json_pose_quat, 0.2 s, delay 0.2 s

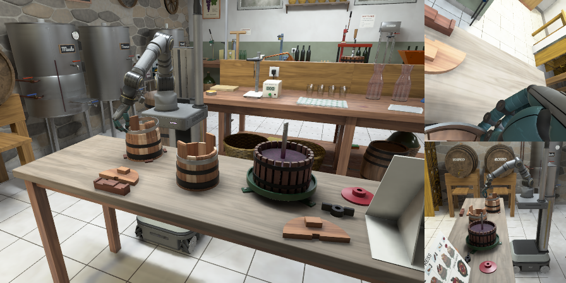R 505 73 140, -25 9 -97, 77 -58 -25, 0, tips 13 35 104, 23 42 104, 4 45 104. Base. Camera 1387 861 514, -86 -37 -36, -39 92 0
{"arm": {"position": [0.505, 0.073, 0.140], "rotation": [0.095, -0.885, -0.446, 0.092], "gripper": 0.000, "thumb": [0.013, 0.035, 0.104], "index": [0.023, 0.042, 0.104], "middle": [0.004, 0.045, 0.104]}, "base": [0.000, 0.000, 0.000]}

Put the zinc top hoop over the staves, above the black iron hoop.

{"arm": {"gripper": 0.012, "thumb": [0.016, 0.026, 0.104], "index": [0.023, 0.050, 0.105], "middle": [0.004, 0.053, 0.105]}}
